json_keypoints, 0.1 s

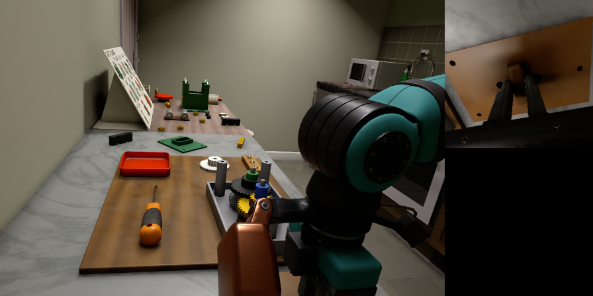R 650 213 31, 0 0 -100, -24 97 0, 19. Camera 775 509 334, 0 -95 -32, -100 -4 9
{"arm": {"points": [649.8, 213.4, 151.0, 655.0, 194.7, 31.0, 645.5, 232.3, 31.0]}}

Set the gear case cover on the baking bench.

{"arm": {"points": [649.6, 213.1, 143.7, 652.5, 203.5, 23.7, 647.5, 223.1, 23.8]}}
